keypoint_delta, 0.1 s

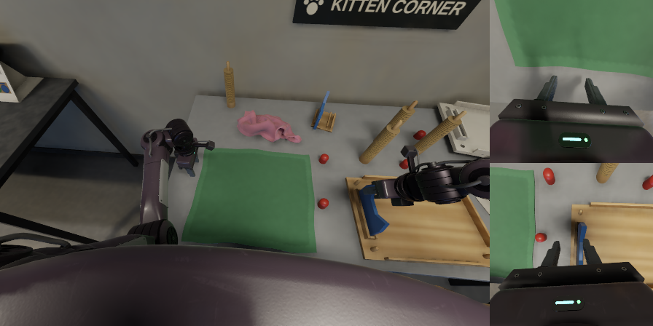R 401 565 247, 1 94 34, 100 -3 5, 45. L -202 681 399, 0 100 0, -10 0 -100, 55. Base. Camera 729, 0 85 52, 100 0 0

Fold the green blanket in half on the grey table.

R493500512499503490499501499 L503499505500500500500500500 B500500500
